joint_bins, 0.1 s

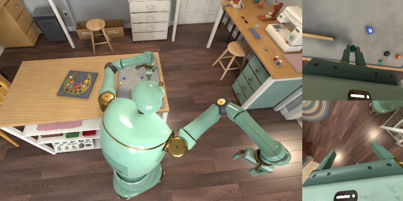R joints 129 13 62 108 15 132 3, 258 -566 193, 0 0 -100, 0 100 0, 110. L joints 99 45 -66 104 138 -137 57, 550 224 53, 2 -1 -100, 80 60 1, 16. Torso joints 147. Base. Camera -139 -261 1009, 45 30 -84, 56 -83 0

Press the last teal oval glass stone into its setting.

128 128 128 128 128 128 128 255 131 142 126 139 132 132 136 21 128 128 128 128
